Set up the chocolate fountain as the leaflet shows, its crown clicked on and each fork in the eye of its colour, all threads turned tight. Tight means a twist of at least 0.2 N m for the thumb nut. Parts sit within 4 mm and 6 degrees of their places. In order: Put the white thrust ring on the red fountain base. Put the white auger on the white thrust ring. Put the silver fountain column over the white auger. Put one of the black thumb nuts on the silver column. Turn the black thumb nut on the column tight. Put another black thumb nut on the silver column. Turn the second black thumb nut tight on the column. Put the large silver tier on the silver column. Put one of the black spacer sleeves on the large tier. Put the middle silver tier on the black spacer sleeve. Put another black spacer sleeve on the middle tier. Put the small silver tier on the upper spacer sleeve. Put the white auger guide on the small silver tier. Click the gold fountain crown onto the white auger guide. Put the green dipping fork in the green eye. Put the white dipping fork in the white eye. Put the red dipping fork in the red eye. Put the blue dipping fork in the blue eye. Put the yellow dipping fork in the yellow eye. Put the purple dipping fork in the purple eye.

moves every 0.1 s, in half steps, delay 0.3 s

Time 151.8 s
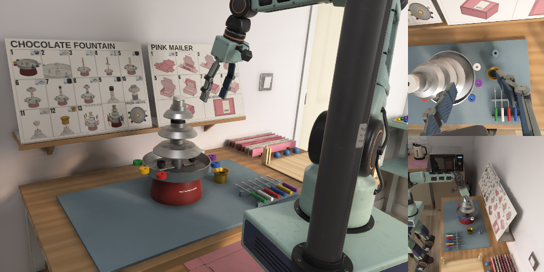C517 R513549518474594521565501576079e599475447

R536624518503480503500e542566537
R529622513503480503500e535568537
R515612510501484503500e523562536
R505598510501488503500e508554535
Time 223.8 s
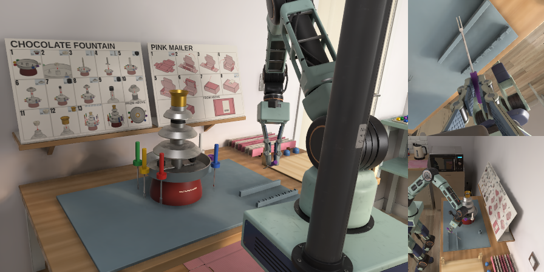C517 R555590500497588453600500494011e546481460

R416442502459552519500
R420440513461552524500
R429438522464550527500e553516524
R437436530465550531500e576510520
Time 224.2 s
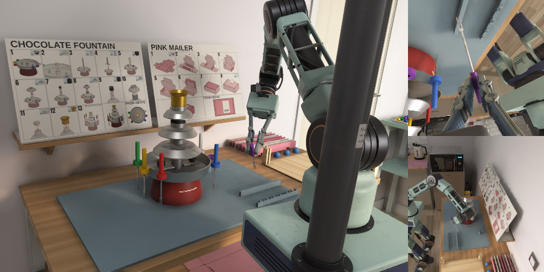C517 R539580498473572436592500462011e548487466

R446434540466550534500e588508516
R454436549469550537500e590508511
R460456549474546535500e583512508
R469482542480538531500e562520511
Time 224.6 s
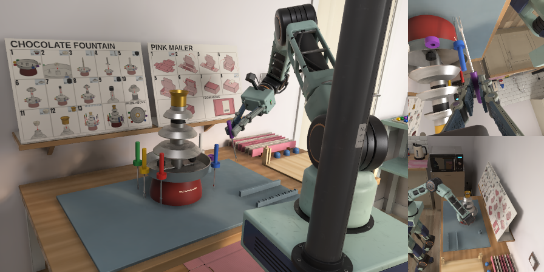C517 R524567502439546436572501431011e558490471

R480506529488526521500
R490524515496512511500
R496524505499504504500
R499516502
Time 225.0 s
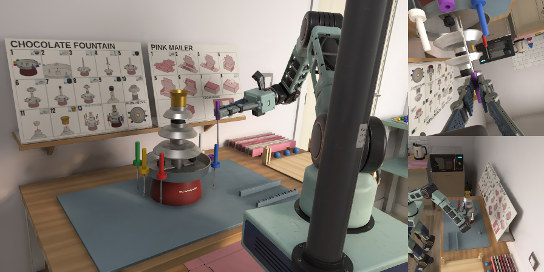C517 R515557512412515455545500411011e575494474

hold
hold
R500502500
hold
